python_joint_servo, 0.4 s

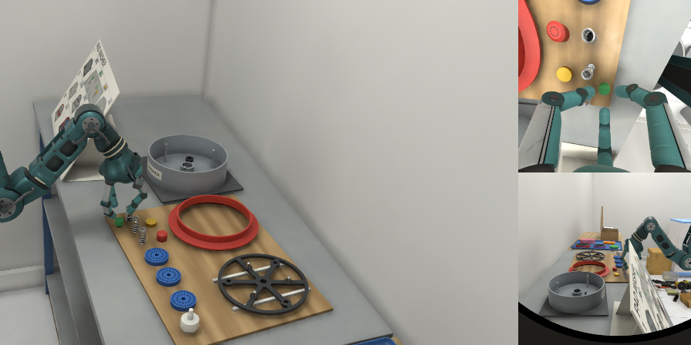R joints -4 6 133 -13 -100 -166, 415 -1 64, 0 0 -100, -96 29 0, 37, tips 0 -26 152, 24 14 152, -24 14 152. Torso joints 643. Base. Camera 108 -1301 945, 40 78 -49, 91 -39 13
arm.servo_j([-0.070, 0.100, 2.320, -0.233, -1.750, -2.895])
arm.gripper.move(0.037)
arm.move_thumb(0.000, -0.026, 0.152)
arm.move_index(0.024, 0.014, 0.152)
arm.move_middle(-0.024, 0.014, 0.152)
torso.move(0.643)
base.move(0.000, 0.000, 0.000)

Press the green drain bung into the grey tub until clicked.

arm.servo_j([-0.075, 0.054, 2.265, -0.239, -1.655, -2.874])
arm.gripper.move(0.030)
arm.move_thumb(0.000, -0.022, 0.151)
arm.move_index(0.019, 0.011, 0.150)
arm.move_middle(-0.019, 0.011, 0.150)
